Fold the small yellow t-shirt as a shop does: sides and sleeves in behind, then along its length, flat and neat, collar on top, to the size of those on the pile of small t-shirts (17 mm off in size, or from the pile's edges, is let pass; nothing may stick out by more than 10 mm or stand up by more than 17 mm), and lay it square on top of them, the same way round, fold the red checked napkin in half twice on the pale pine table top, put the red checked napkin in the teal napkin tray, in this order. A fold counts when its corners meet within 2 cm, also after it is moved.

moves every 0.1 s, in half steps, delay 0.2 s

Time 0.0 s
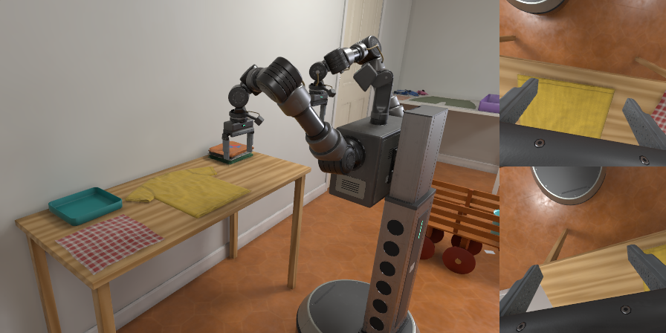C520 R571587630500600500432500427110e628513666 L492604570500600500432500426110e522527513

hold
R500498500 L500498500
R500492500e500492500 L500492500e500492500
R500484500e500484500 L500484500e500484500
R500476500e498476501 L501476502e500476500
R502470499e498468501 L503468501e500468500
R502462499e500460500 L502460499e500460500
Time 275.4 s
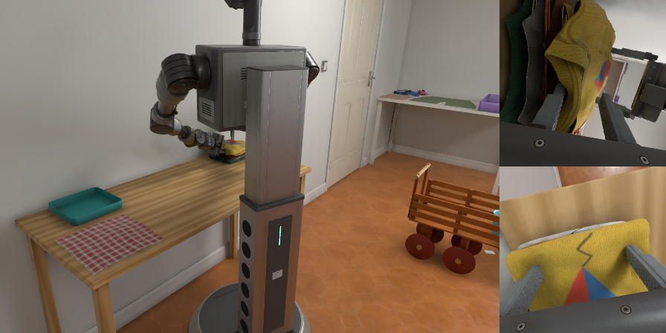C520 R491650752500600500579500439107e525599682 L472647724544541580525409533045e410586623

R495500496 L497500495
R498500497 L495500496
R498502497 L495500496
R498502497 L495502496
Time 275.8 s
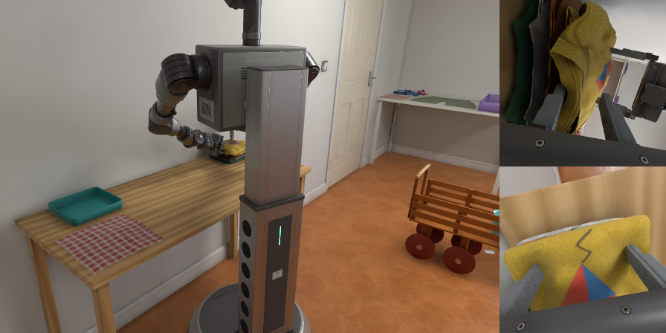C520 R490650751500600500579500439107e525599681 L471647722544541580525409533045e409586623

R498500497 L498502497
R498500497 L498502497
hold
hold
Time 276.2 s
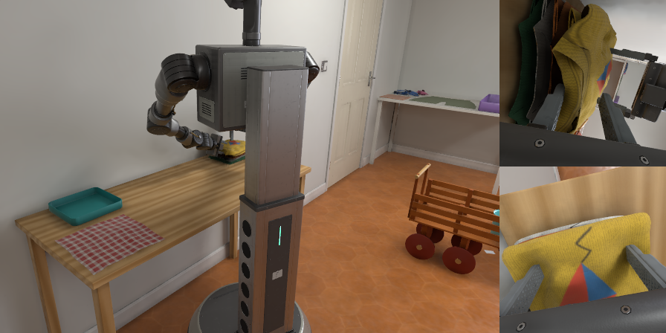C520 R490650750500600500579500439107e525600681 L470648722544541580525409532045e408586622

hold
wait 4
R500504500
R500506500
R500506500
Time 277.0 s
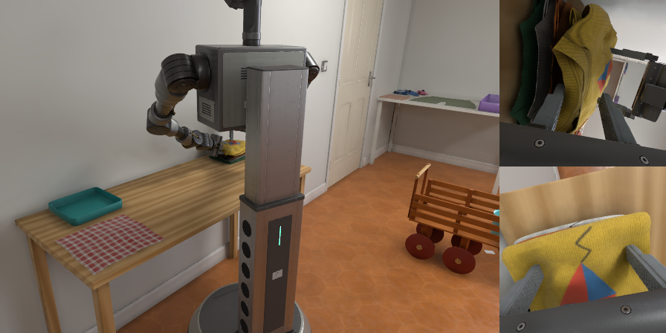C520 R490651750500600500579500439107e525600681 L470648721544541580525409533045e408586622

R500506500
R500506500
hold
R501502502
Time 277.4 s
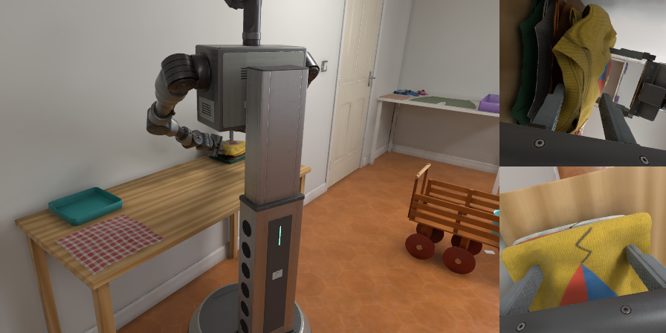C520 R490652750500600500579500439107e525600681 L470648721544541580525409532045e408586622

R501502502
R502502503
R502502503
R505502504
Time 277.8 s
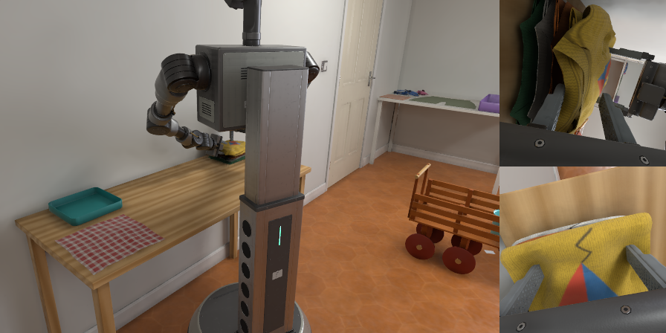C520 R490652751500600500579500439107e525599681 L470648721544541580525409532045e408586622

R505502504
R506502506
R504502507
R503502505
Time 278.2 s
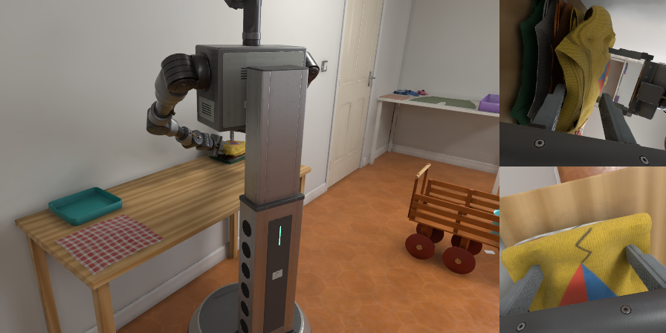C520 R491652752500600500579500439107e525599682 L470648721544541580525409532045e408586622

R503500505
hold
R504500503
hold
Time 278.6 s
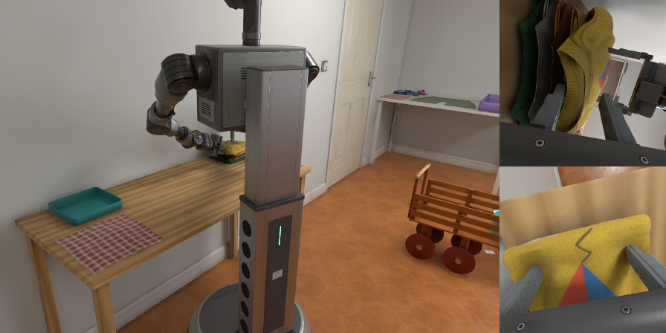C520 R491652753500600500579500439107e525598682 L470648721544541580525409532045e408586622

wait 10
R498502501 L499500498
R497502499
R496500497 L496502497
R495500496 L496502497
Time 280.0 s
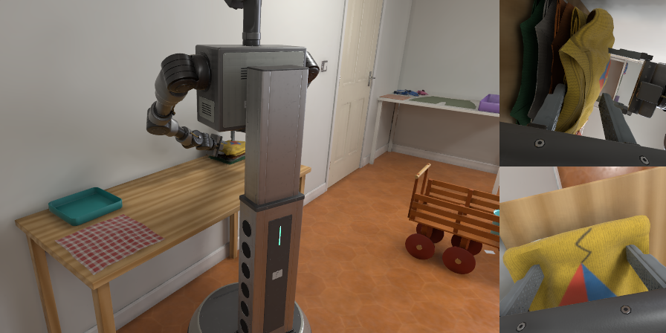C520 R492652753500600500579500439107e525598682 L470648721544541580525409533045e408586622

L498502497
R495502496 L498502497
L498502497
R495502496 L495502496
